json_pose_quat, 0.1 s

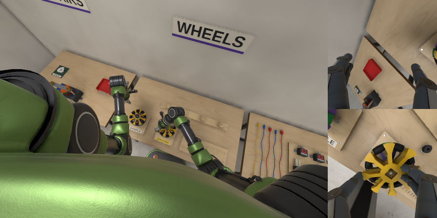R 328 79 134, 0 -1 -100, 63 -78 1, 80, tips 0 -51 145, 12 46 147, -12 46 147. L 488 405 217, 51 23 -83, -75 -34 -56, 126, tips 0 75 145, 12 -74 147, -12 -74 147. Base. Camera 90 19 1034, 39 11 -91, 27 -96 0
{"right": {"position": [0.328, 0.079, 0.134], "rotation": [0.003, 0.943, 0.334, 0.000], "gripper": 0.080, "thumb": [0.000, -0.051, 0.145], "index": [0.012, 0.046, 0.147], "middle": [-0.012, 0.046, 0.147]}, "left": {"position": [0.488, 0.405, 0.217], "rotation": [0.246, -0.803, 0.519, -0.159], "gripper": 0.126, "thumb": [0.000, 0.075, 0.145], "index": [0.012, -0.074, 0.147], "middle": [-0.012, -0.074, 0.147]}, "base": [0.000, 0.000, 0.000]}

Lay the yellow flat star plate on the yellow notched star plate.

{"right": {"position": [0.329, 0.080, 0.129], "rotation": [0.000, 0.942, 0.335, 0.001], "gripper": 0.065, "thumb": [0.000, -0.035, 0.145], "index": [0.012, 0.033, 0.146], "middle": [-0.012, 0.034, 0.147]}}
